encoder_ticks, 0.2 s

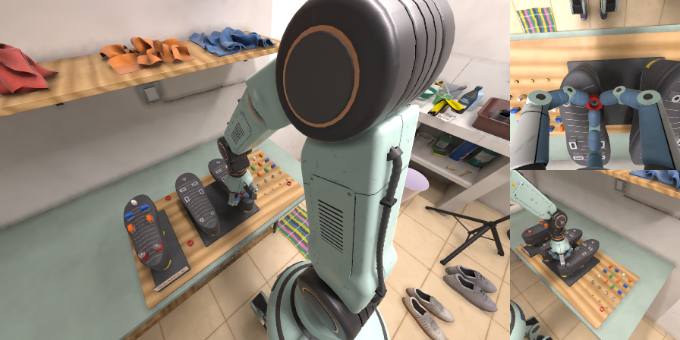R joints 1 8 127 1 37 -59, 355 -7 158, 0 0 -100, 54 84 1, 19, tips 0 -18 132, 15 8 132, -15 8 132. Torso joints 285. Base. Camera 35 163 714, 53 -40 -75, -60 -80 0
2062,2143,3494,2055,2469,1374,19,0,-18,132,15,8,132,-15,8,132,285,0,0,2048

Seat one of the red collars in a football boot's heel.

2062,2144,3493,2055,2468,1375,4,0,-16,131,11,5,130,-12,6,130,285,0,0,2048
